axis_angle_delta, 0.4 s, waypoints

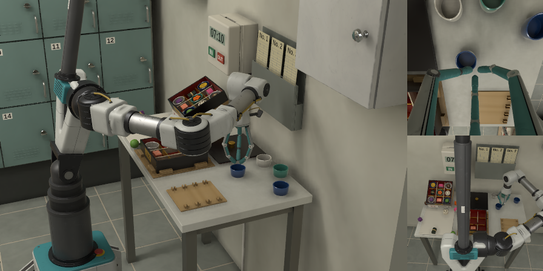R 567 -317 73, 0 0 -100, -55 -84 0, 13, tips 0 -13 199, 11 6 200, -11 6 200. Base. Camera -356 -1931 1047, 40 81 -43, 90 -44 0

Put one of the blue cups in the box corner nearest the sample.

position: -0.1 0.0 -1.7; gripper: 2.2; thumb: 0.0 -0.4 0.1; index: 0.4 0.2 0.0; middle: -0.4 0.3 0.0
base: 0.0 0.0 0.0
